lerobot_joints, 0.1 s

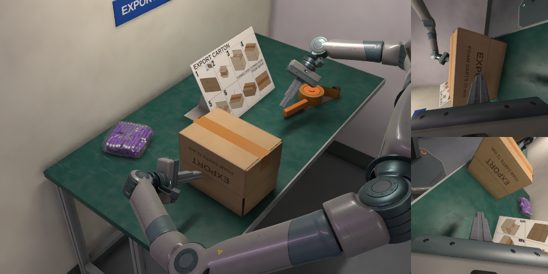R joints 20 73 -29 87 -59 67 -120, 542 -474 137, 24 68 -69, 87 17 47, 0. L joints 60 33 -69 74 127 -69 -156, 633 49 162, -23 -85 -47, -17 51 -84, 0. Torso joints 744. Base. Camera 99 956 1204, 37 -67 -64, -88 -48 0
{"right_j1.pos": 19.9, "right_j2.pos": 73.2, "right_j3.pos": -28.8, "right_j4.pos": 86.7, "right_j5.pos": -59.5, "right_j6.pos": 66.5, "right_j7.pos": -119.7, "right_grip.pos": 0, "left_j1.pos": 59.9, "left_j2.pos": 33.1, "left_j3.pos": -68.8, "left_j4.pos": 73.8, "left_j5.pos": 126.5, "left_j6.pos": -68.8, "left_j7.pos": -155.8, "left_grip.pos": 0, "t1.pos": 743.5, "forward.pos": 0.0, "left.pos": 0.0, "turn_left.pos": 0.0}

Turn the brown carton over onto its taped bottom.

{"right_j1.pos": 18.7, "right_j2.pos": 68.9, "right_j3.pos": -26.6, "right_j4.pos": 93.3, "right_j5.pos": -60.1, "right_j6.pos": 63.4, "right_j7.pos": -133.5, "right_grip.pos": 0, "left_j1.pos": 59.8, "left_j2.pos": 32.8, "left_j3.pos": -68.9, "left_j4.pos": 74.2, "left_j5.pos": 126.3, "left_j6.pos": -68.3, "left_j7.pos": -155.4, "left_grip.pos": 0, "t1.pos": 743.3, "forward.pos": 0.0, "left.pos": 0.0, "turn_left.pos": 0.0}
